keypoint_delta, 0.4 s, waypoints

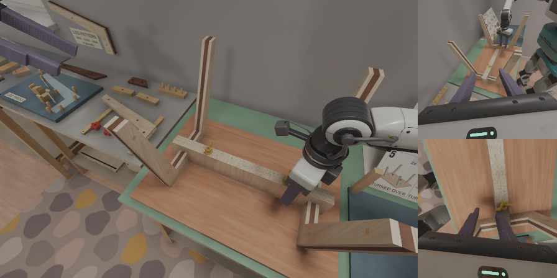R 213 471 215, 0 100 0, 69 0 72, 46. L -288 183 366, 82 57 3, 3 0 -100, 66. Base. Head 0 50. Camera 595, 0 76 65, 100 0 0

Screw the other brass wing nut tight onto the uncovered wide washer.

R475500514511500491489500508 L500500500 B500500500 E499500
